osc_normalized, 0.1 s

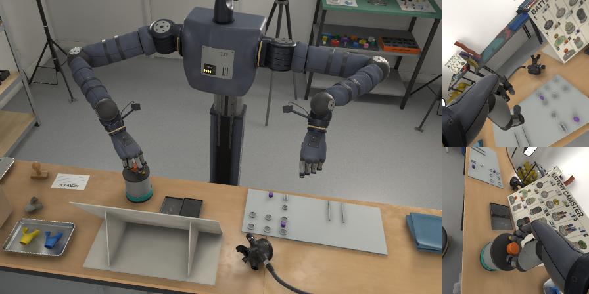R 492 -189 144, 0 -1 -100, 51 86 -1, 34, tips 15 22 124, 24 71 125, 6 72 125, -10 41 66, -21 39 60. L 441 379 235, 0 0 -100, -100 1 0, 15, tips 17 -26 107, 17 -68 108, 6 -43 74, -10 -41 66, -22 -39 60. Base. Camera 1375 335 1112, -73 -18 -66, -26 96 3

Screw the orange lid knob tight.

[0.000, 0.000, 0.000, 0.002, -0.002, 0.280, 0.28, 0.000, 0.000, 0.000, 0.000, 0.000, 0.000, 0.000, 0.000, 0.000, 0.000, 0.000, 0.000, 0.000, 0.000, 0.000, 0.000, 0.000, 0.000, 0.000, 0.000, 0.000, 0.69, 0.000, 0.000, 0.000, 0.000, 0.000, 0.000, 0.000, 0.000, 0.000, 0.000, 0.000, 0.000, 0.000, 0.000, 0.000, 0.000, 0.000, 0.000]
